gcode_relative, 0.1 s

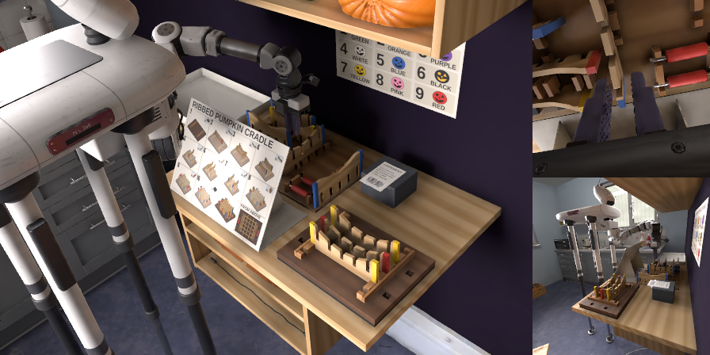R 630 -104 163, 0 0 -100, -6 -100 0, 20. Base. Camera -325 -1027 1034, 52 59 -62, 68 -72 -11

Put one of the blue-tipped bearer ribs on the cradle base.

G91 G1 X-3.5 Y2.5 Z-3.6
